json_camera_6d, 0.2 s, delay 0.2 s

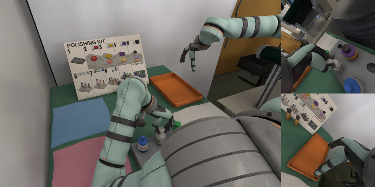R 215 -133 744, 0 82 58, -30 -55 78, 81, tips 13 -10 103, 18 89 104, 3 90 105. L 75 128 566, 0 82 58, -96 15 -22, 14, tips 15 -25 104, 17 -51 105, 3 -52 105. Base. Camera 532, 0 -82 -58
{"right": {"position": [0.215, -0.133, 0.744], "rotation": [-0.954, 0.174, -0.245, -0.300, -0.551, 0.779], "gripper": 0.081, "thumb": [0.013, -0.010, 0.103], "index": [0.018, 0.089, 0.104], "middle": [0.003, 0.090, 0.105]}, "left": {"position": [0.075, 0.128, 0.566], "rotation": [0.269, 0.554, -0.788, -0.963, 0.154, -0.220], "gripper": 0.014, "thumb": [0.015, -0.025, 0.104], "index": [0.017, -0.051, 0.105], "middle": [0.003, -0.052, 0.105]}, "base": [0.000, 0.000, 0.000]}

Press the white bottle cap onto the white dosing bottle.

{"right": {"position": [0.215, -0.132, 0.744], "rotation": [-0.954, 0.173, -0.245, -0.300, -0.551, 0.779], "gripper": 0.081, "thumb": [0.013, -0.010, 0.103], "index": [0.018, 0.089, 0.104], "middle": [0.003, 0.090, 0.105]}, "left": {"position": [0.074, 0.135, 0.570], "rotation": [0.269, 0.554, -0.788, -0.963, 0.153, -0.221], "gripper": 0.000, "thumb": [0.014, -0.049, 0.094], "index": [0.017, -0.036, 0.098], "middle": [0.004, -0.043, 0.101]}, "base": [0.000, 0.000, 0.000]}
